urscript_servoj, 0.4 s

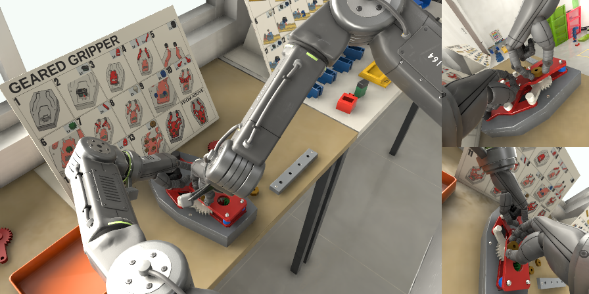R joints 119 9 -131 110 75 -70 132, 494 -49 78, -1 0 -100, 87 -50 0, 16, tips 14 25 104, 20 53 105, 5 55 105, -8 34 53, -18 33 48. L joints 79 3 -92 32 139 -80 -74, 557 -42 53, -32 -17 -93, 14 97 -22, 0, tips 27 -65 79, 24 -92 102, 4 -33 53, -8 -32 49, -19 -32 46. Torso joints 605. Base. Camera 200 315 701, 40 -57 -72, -81 -59 1
servoj([2.0810, 0.1528, -2.2842, 1.9258, 1.3102, -1.2191, 2.2954]) # right
rq_move(204) # right
set_thumb([0.014, 0.025, 0.104]) # right
set_index([0.020, 0.053, 0.105]) # right
set_middle([0.005, 0.055, 0.105]) # right
set_ring([-0.008, 0.034, 0.053]) # right
set_little([-0.018, 0.033, 0.048]) # right
servoj([1.3865, 0.0462, -1.5989, 0.5584, 2.4281, -1.3980, -1.2950]) # left
rq_move(255) # left
set_thumb([0.027, -0.065, 0.079]) # left
set_index([0.024, -0.092, 0.102]) # left
set_middle([0.004, -0.033, 0.053]) # left
set_ring([-0.008, -0.032, 0.049]) # left
set_little([-0.019, -0.032, 0.046]) # left
set_torso([0.605])
set_base([0.000, 0.000, 0.0000])

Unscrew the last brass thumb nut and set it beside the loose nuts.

servoj([2.0076, 0.5328, -2.2488, 2.0396, 0.9992, -0.6772, 1.2927]) # right
rq_move(254) # right
set_thumb([0.013, 0.034, 0.101]) # right
set_index([0.019, 0.050, 0.104]) # right
set_middle([0.005, 0.050, 0.104]) # right
set_ring([-0.008, 0.034, 0.050]) # right
set_little([-0.017, 0.033, 0.045]) # right
servoj([1.3857, 0.0420, -1.6048, 0.5520, 2.4222, -1.3979, -1.2935]) # left
set_index([0.022, -0.085, 0.104]) # left
set_ring([-0.008, -0.032, 0.050]) # left
set_little([-0.018, -0.032, 0.046]) # left
set_base([0.000, 0.000, -0.0001])
